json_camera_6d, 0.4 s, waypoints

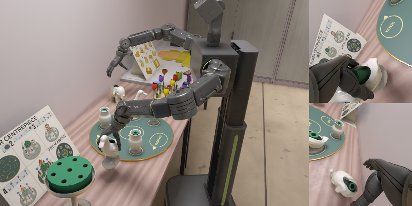R -239 -196 1812, 14 81 57, -82 42 -40, 81, tips 13 -25 95, 18 103 95, 3 104 96, -11 104 93, -24 100 76. L -194 202 1220, 8 99 14, 96 -4 -28, 62, tips 15 -1 105, 17 -76 105, 3 -75 105, -10 -73 102, -23 -75 92. Base. Camera 864, 3 -88 -48
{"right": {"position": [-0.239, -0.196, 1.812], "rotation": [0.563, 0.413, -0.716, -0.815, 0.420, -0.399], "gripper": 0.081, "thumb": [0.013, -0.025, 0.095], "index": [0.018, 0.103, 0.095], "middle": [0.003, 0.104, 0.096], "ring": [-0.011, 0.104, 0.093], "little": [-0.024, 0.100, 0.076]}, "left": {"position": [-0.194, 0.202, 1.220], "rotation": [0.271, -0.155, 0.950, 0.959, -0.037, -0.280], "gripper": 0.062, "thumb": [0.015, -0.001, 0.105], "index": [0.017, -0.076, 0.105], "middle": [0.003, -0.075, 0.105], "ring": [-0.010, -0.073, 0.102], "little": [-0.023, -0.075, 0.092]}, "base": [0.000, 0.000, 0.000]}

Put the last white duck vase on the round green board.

{"right": {"position": [-0.239, -0.196, 1.812], "rotation": [0.563, 0.413, -0.716, -0.815, 0.420, -0.399], "gripper": 0.081, "thumb": [0.012, -0.025, 0.095], "index": [0.017, 0.103, 0.095], "middle": [0.003, 0.104, 0.096], "ring": [-0.011, 0.104, 0.093], "little": [-0.024, 0.100, 0.076]}, "left": {"position": [-0.205, 0.167, 1.243], "rotation": [0.576, -0.071, 0.814, 0.816, 0.111, -0.568], "gripper": 0.047, "thumb": [0.011, -0.046, 0.095], "index": [0.017, -0.049, 0.102], "middle": [0.004, -0.060, 0.103], "ring": [-0.010, -0.066, 0.102], "little": [-0.022, -0.073, 0.092]}, "base": [0.000, 0.000, 0.000]}
